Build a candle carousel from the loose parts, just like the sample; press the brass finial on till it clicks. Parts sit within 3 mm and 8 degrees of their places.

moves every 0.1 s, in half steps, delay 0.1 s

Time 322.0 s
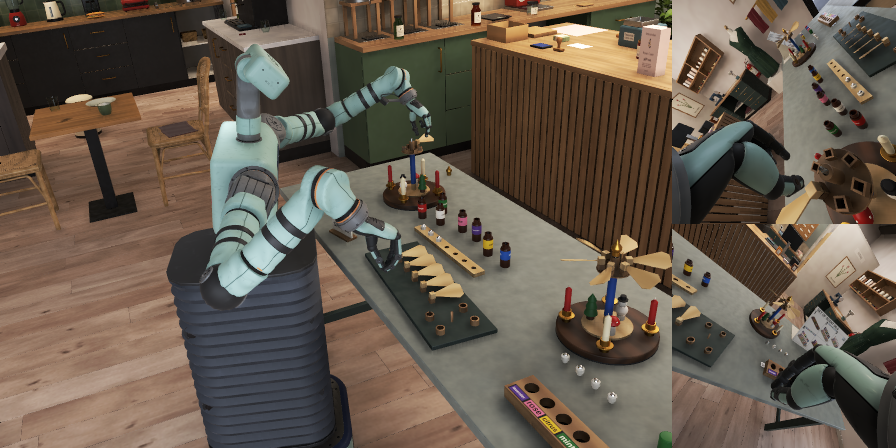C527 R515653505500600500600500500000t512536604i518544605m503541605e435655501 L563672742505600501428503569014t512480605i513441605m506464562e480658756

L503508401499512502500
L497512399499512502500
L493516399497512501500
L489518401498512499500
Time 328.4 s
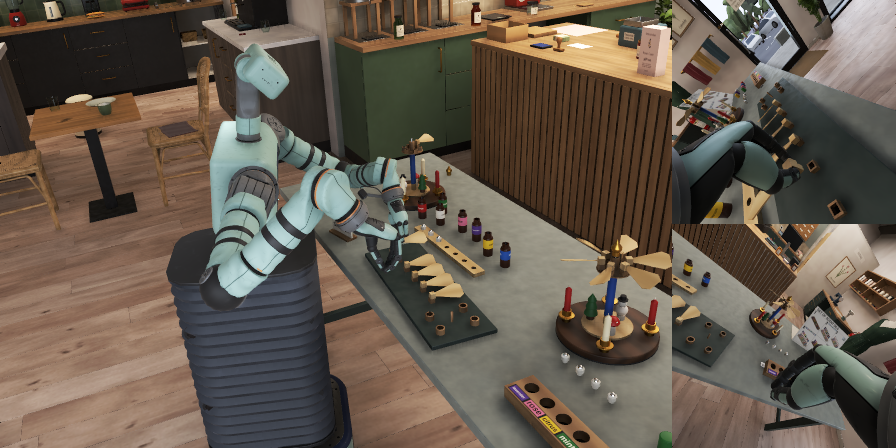C527 R515653505500600500600500500000t512536604i518544605m503541605e435655501 L531709637500600500456500590001t513470604i514450604m506463553e490691719

L508462552500462500500
L507466554500464500500
L508468555500464500500
L508468555502464501500
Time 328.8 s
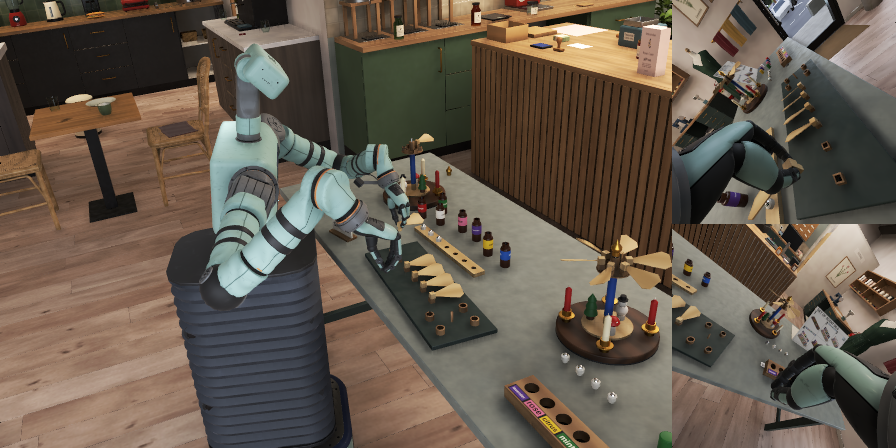C527 R515653505500600500600500500000t512536604i518544605m503541605e435655501 L533702649500600499433501574001t513470604i514450604m506462553e489687728

L505470555502464501500e495484530
L507470556500464500500
L507470556500462500500
L507470556500462500500
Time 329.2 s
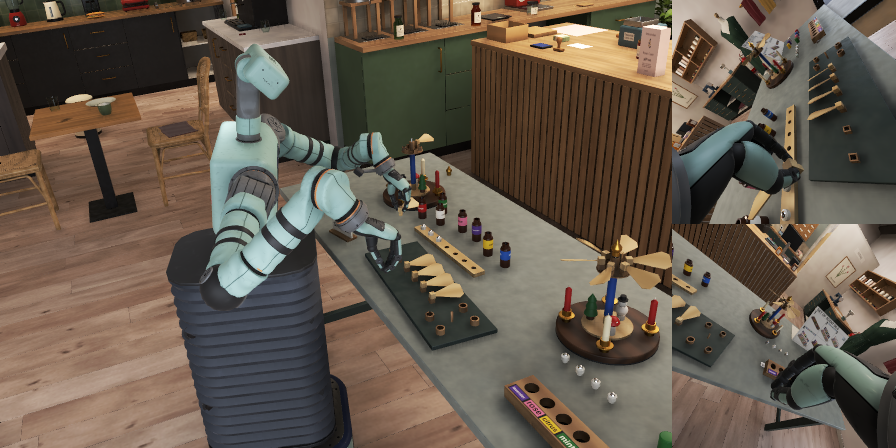C527 R515653505500600500600500500000t512536604i518544605m503541605e435655501 L535696661500600499414500552001t513470604i514450604m506462553e488683735

L505472555500464500500
L506472558501464498500
L506472558503464499500
L507474556502464501500e494472525
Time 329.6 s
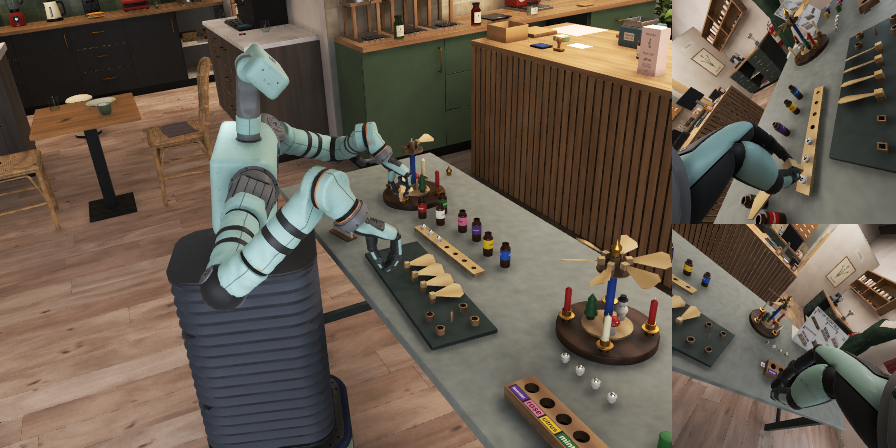C527 R515653505500600500600500500000t512536604i518544605m503541605e435655501 L537689675500600500403501523001t513470604i514450604m506462553e486676742

L507476556500464500500e492474524
L506476558500464500500e493468526
L505474560500464500500e493464526
L508474559500464500500e491462525
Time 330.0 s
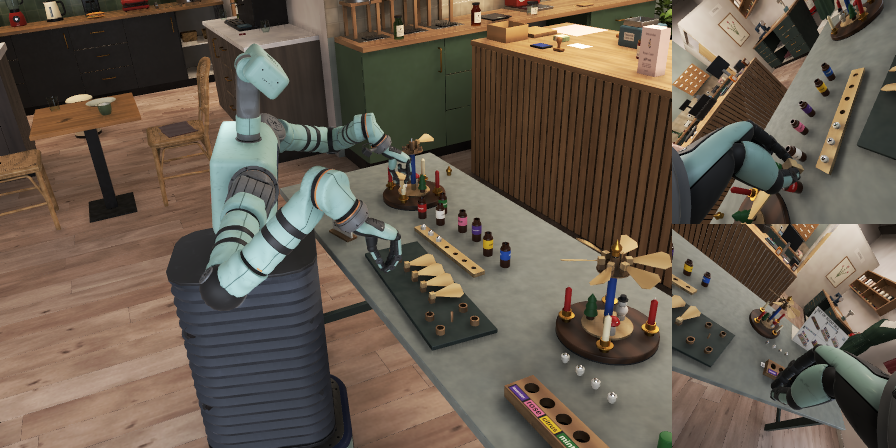C527 R515653505500600500600500500000t512536604i518544605m503541605e435655501 L538685686500600499400500498001t513470604i514450604m506462553e484669748

L508476559500462500500e492462524
L505478560500462500500e492462521
L505478560502464501500e492462521
L506478558503464499500
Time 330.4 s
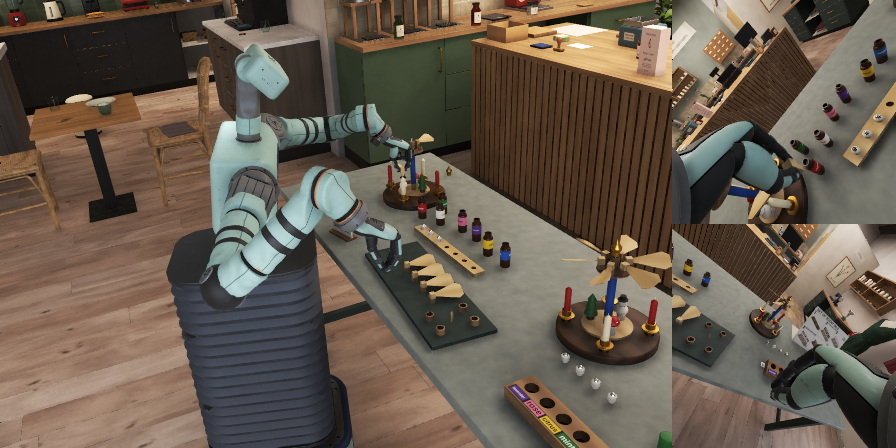C527 R515653505500600500600500500000t512536604i518544605m503541605e435655501 L540680699500600499405500470001t513470604i514450604m506462553e481661754

L508478559501464498500
L507478561500464500500
L505480560500464500500
L505480560500464500500
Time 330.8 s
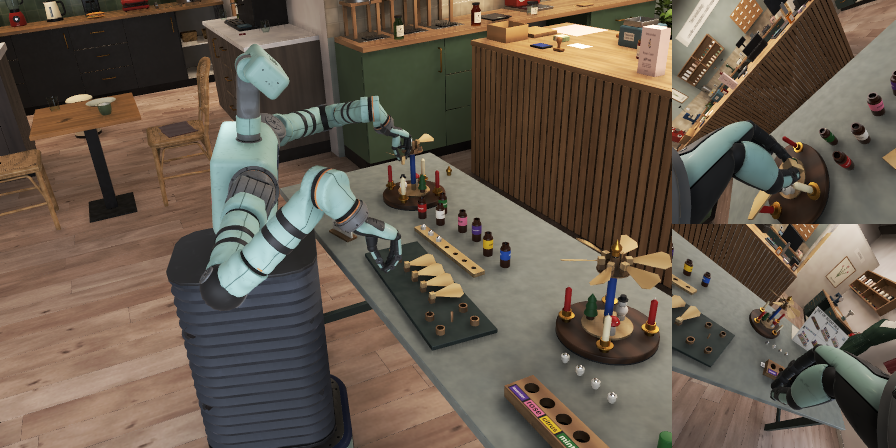C527 R515653505500600500600500500000t512536604i518544605m503541605e435655501 L542676712501600500416500445001t513470604i514450604m506462553e479652758

L507482561500464500500
L507482561503462499500e494476506
L507484561503462499500t502490497
L507486561500464500500
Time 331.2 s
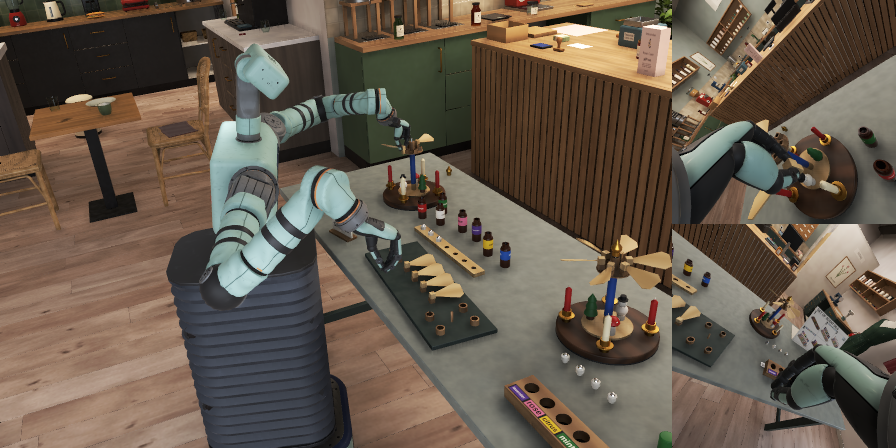C527 R515653505500600500600500500000t512536604i518544605m503541605e435655501 L543673725501600500436501424001t513470604i514450604m506462553e476645759

L507488561500464500500
L507490561500464500500
L507494561501464498500e497468501
L506500558501466498500e501478498
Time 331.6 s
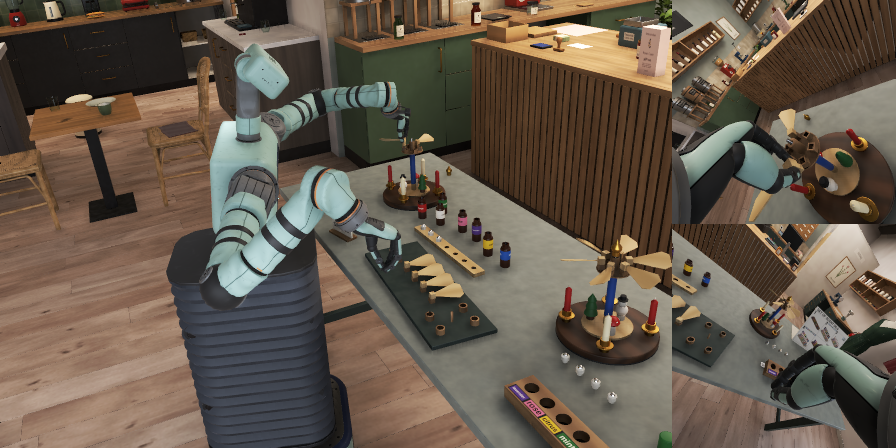C527 R515653505500600500600500500000t512536604i518544605m503541605e435655501 L545672739500600500459500409001t514470604i514450604m506462553e475639760

L504504547500472500500e500494500
L500510533500478500500e504494498
L500510519503486499500e504494498
L499508509501492498500e504496498
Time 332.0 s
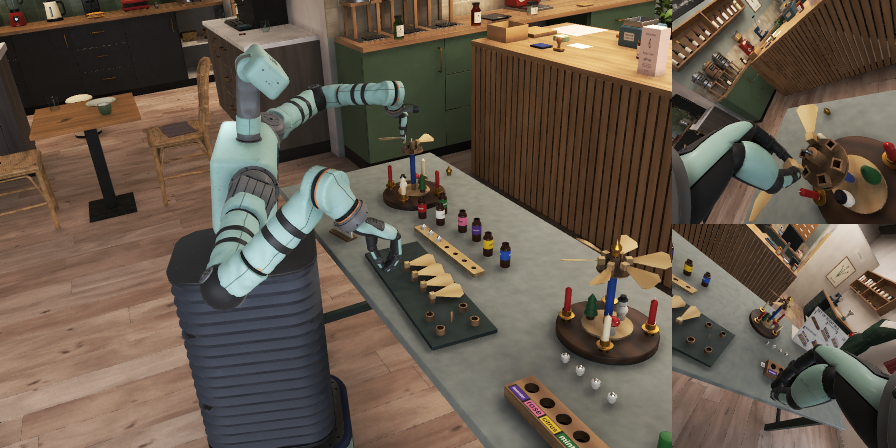C527 R515653505500600500600500500000t512536604i518544605m503541605e435655501 L546674746500600501476501403001t514470604i514450604m506462553e475637760

L500502504500496500500e504496498
hold
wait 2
L497498501
hold
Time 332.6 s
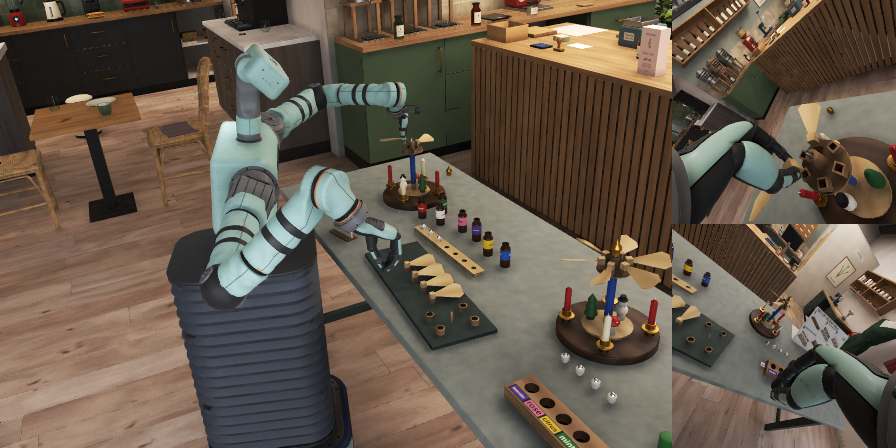C527 R515653505500600500600500500000t512536604i518544605m503541605e435655501 L546675747500600501477501403001t514470604i514450604m506462553e475637760

L496498500
hold
L497498501
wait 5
L499500502498500503500
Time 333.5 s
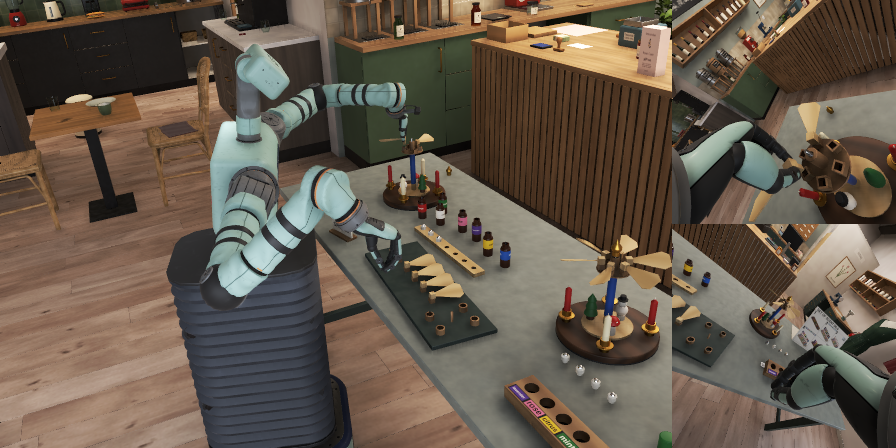C527 R515653505500600500600500500000t512536604i518544605m503541605e435655501 L546675747500600501477501403001t514470604i514450604m506462553e475637760

L500502500495500511500
L500504500495500511500
L499506502499500506500
L497508501
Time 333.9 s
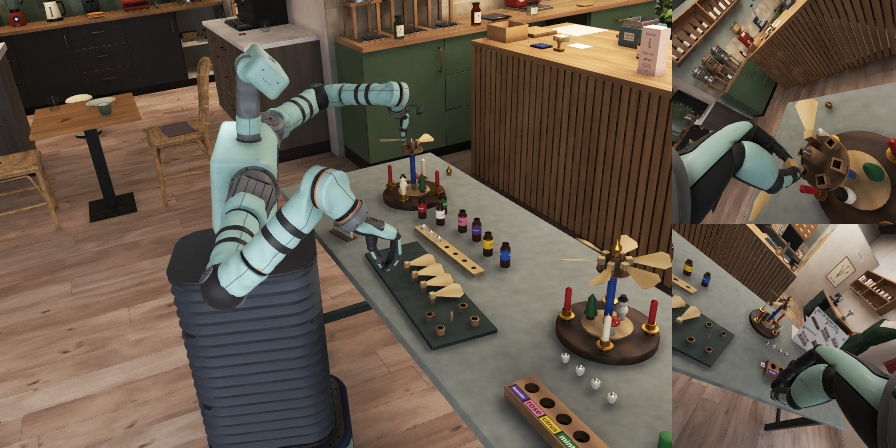C527 R515653505500600500600500500000t512536604i518544605m503541605e435655501 L546676747493600498477497403001t514470604i514450604m506462553e477637759

L497510501
L497510501
L497508501
L497508501
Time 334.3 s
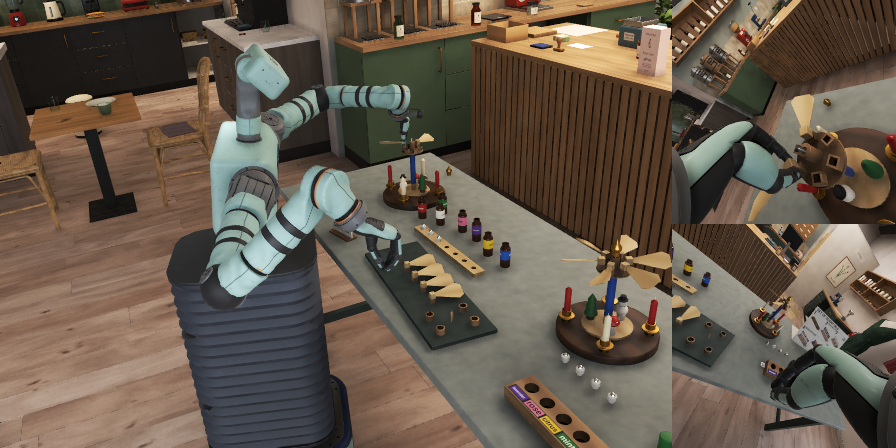C527 R515653505500600500600500500000t512536604i518544605m503541605e435655501 L546679746493600498478497403001t514470604i514450604m506462553e477638759

hold
L497500501
hold
hold
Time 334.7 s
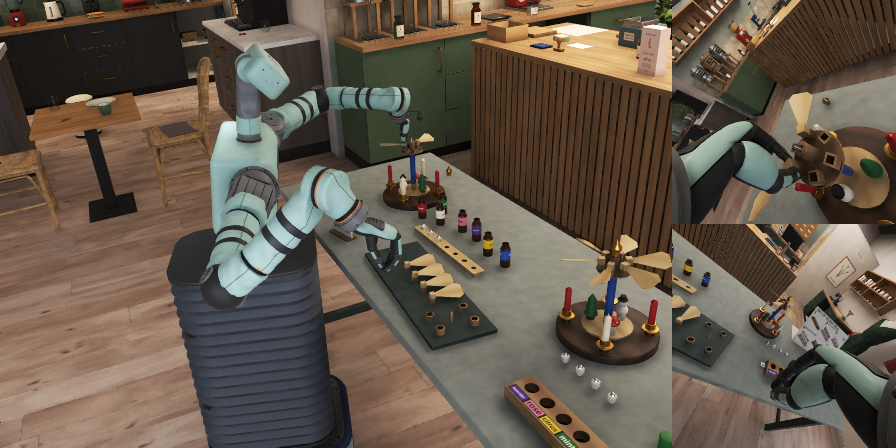C527 R515653505500600500600500500000t512536604i518544605m503541605e435655501 L546680746493600498477497403001t514470604i514450604m506462553e477639759

Lt501491497i501508497
Lt500496499i500504499
Lt500501500i500499500
Li500499500
Lt500502500i500498500
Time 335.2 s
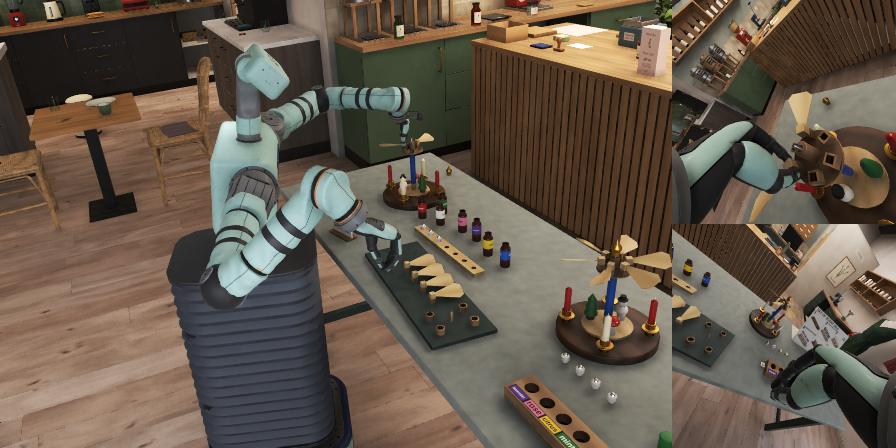C527 R515653505500600500600500500000t512536604i518544605m503541605e435655501 L546680746493600498478497403003t514471604i514448605m506462553e477638759

hold
hold
Lt500502500
Lt500503500i500499500m500501504
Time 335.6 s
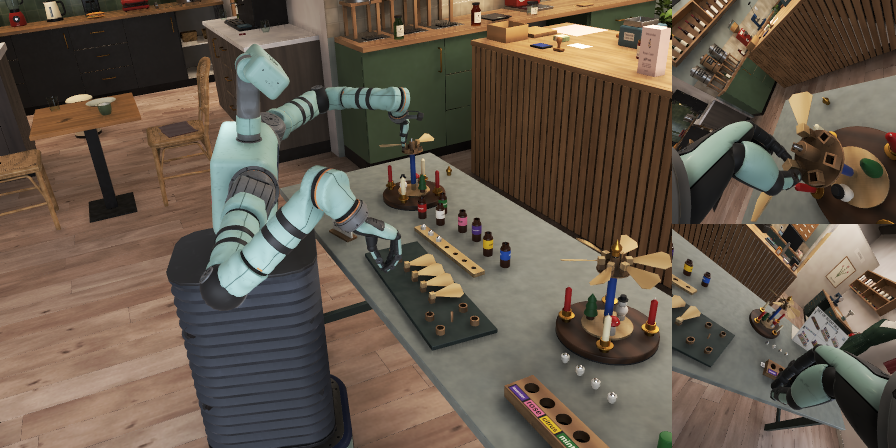C527 R515653505500600500600500500000t512536604i518544605m503541605e435655501 L546680746493600498478497403005t514473604i514447605m506462553e477638759

L499496502m500502506
L499492502t499503500i499498500m500502506
L497480501m500500505
L497468501m500499504
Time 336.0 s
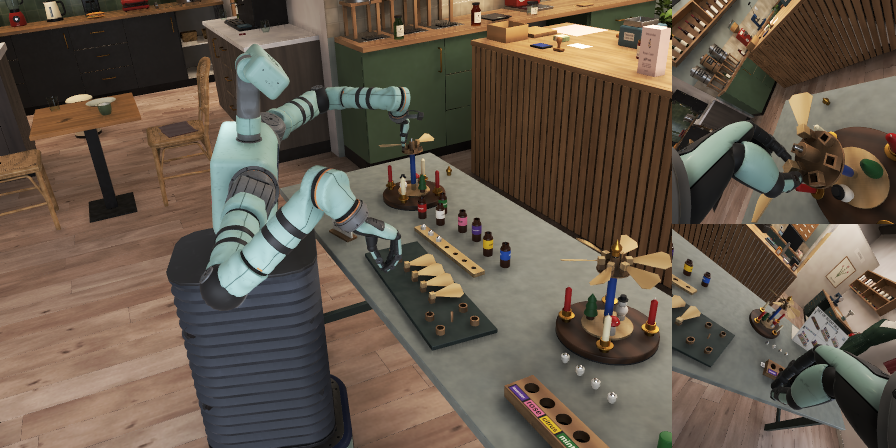C527 R515653505500600500600500500000t512536604i518544605m503541605e435655501 L546679746493600498478497403008t513476604i513445605m506465558e477638759

L496466495500506500500e498478499
L495472485500512500500t500503501i500497501e498478499
L494478468500522500500m499500501
L492486448500530500500
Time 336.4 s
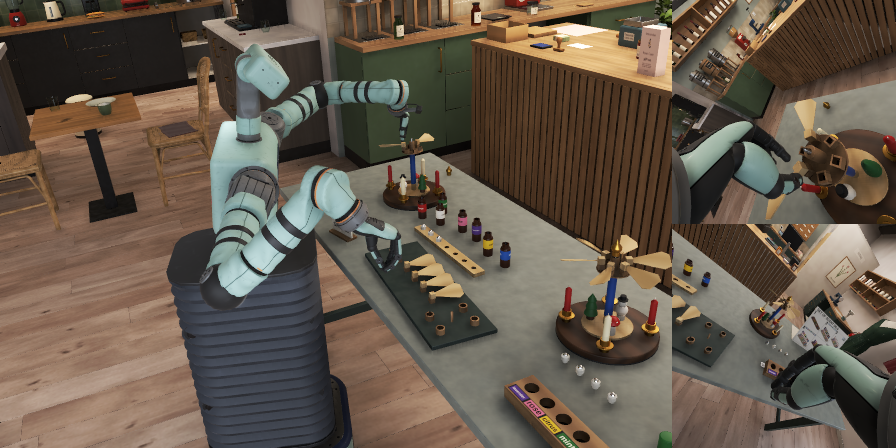C527 R515653505500600500600500500000t512536604i518544605m503541605e435655501 L546673744493600499471497404012t513478604i513443605m506464561e476633759

L492492438499534497500t500501500i500499500
L491496435499536497500m500500501
L489502434498536499500
L491504435500536500500
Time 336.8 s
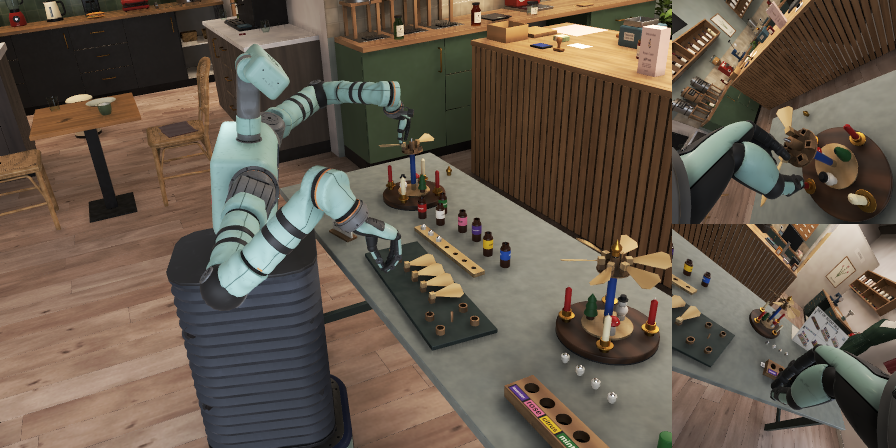C527 R515653505500600500600500500000t512536604i518544605m503541605e435655501 L544672730495600501447498415014t513480605i513442606m505464562e478635758

L491506435500536500500
L491508435497536501500e514524492
L491510435497536501500e519530488
L490510437498536499500
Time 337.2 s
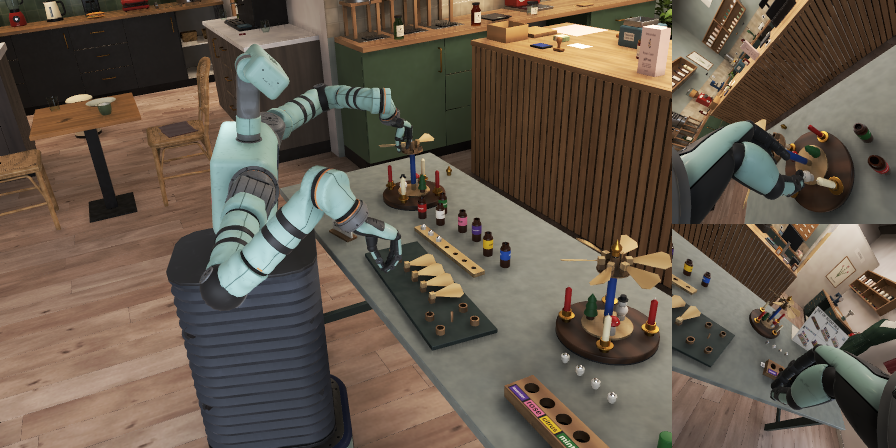C527 R515653505500600500600500500000t512536604i518544605m503541605e435655501 L543674713495600502423497436014t513480605i513442606m505464563e481639756

L490512437498536499500
L492510438498536499500
L490512437498536499500
L490512437498536499500
